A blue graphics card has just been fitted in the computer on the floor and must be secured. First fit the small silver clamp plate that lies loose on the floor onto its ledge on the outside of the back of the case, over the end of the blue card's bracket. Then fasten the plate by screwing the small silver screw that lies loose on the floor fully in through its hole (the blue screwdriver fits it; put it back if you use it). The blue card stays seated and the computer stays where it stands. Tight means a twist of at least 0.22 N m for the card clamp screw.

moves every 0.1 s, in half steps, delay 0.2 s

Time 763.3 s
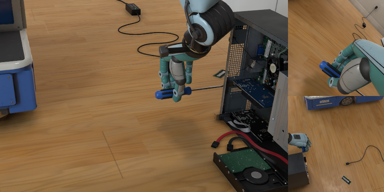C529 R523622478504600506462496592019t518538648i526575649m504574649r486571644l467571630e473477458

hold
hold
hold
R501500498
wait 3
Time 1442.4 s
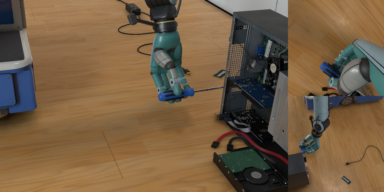C529 R523623478537549421481587545018t518538648i525574649m505574649r485571644l467573630e462473501

R500488519523514509500
R503488507538508511500
R505490496542502512500
R506496483534490507500
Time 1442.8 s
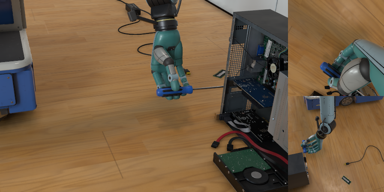C529 R522622482529548417484588545018t518538648i525574649m505574649r485571644l467573630e463473503

R509502470519480500500
R507506474497480493500e481508481
R504508486479488489500
R502506497465494485500
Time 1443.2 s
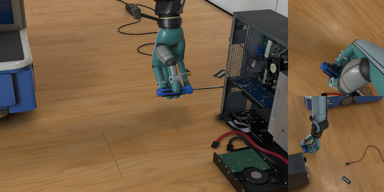C529 R523622480530563429477577559018t518538648i525574649m505574649r485571644l467573630e468465495

R501506506458500484500
R500500519467510489500
R499494532480520497500
R498488529504520505500
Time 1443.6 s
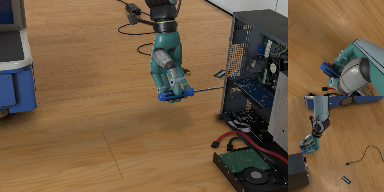C529 R523623478536549421481587545018t518538648i525574649m505574649r485571644l467573630e460474501

R500488519523514509500
R503488507538508511500
R504488498542502512500
R507486488532494513500
